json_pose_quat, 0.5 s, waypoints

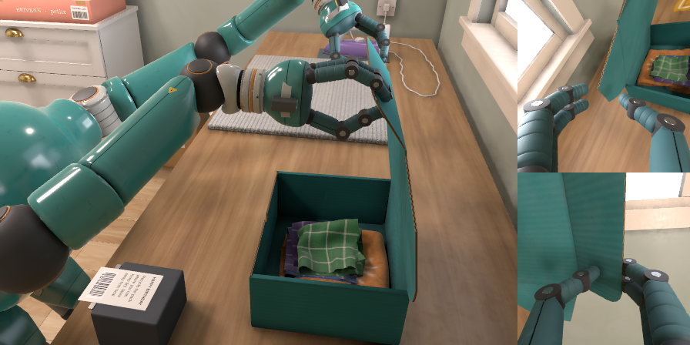R 748 -74 1152, 100 5 -2, 2 1 100, 8, tips 0 -14 144, 12 12 146, -12 12 146. L 734 292 1089, 63 -51 -59, -78 -44 -45, 39, tips 0 29 145, 12 -28 146, -12 -28 147. Base. Camera 726 -640 1382, -20 83 -53, 97 23 0
{"right": {"position": [0.748, -0.074, 1.152], "rotation": [0.484, 0.491, 0.518, 0.506], "gripper": 0.008, "thumb": [0.000, -0.014, 0.144], "index": [0.012, 0.012, 0.146], "middle": [-0.012, 0.012, 0.146]}, "left": {"position": [0.734, 0.292, 1.089], "rotation": [0.023, 0.716, -0.530, 0.453], "gripper": 0.039, "thumb": [0.000, 0.029, 0.145], "index": [0.012, -0.028, 0.146], "middle": [-0.012, -0.028, 0.147]}, "base": [0.000, 0.000, 0.000]}

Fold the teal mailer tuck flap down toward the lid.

{"right": {"position": [0.745, -0.074, 1.151], "rotation": [0.489, 0.484, 0.514, 0.512], "gripper": 0.000, "thumb": [0.000, -0.003, 0.140], "index": [0.012, 0.004, 0.143], "middle": [-0.012, 0.004, 0.143]}}
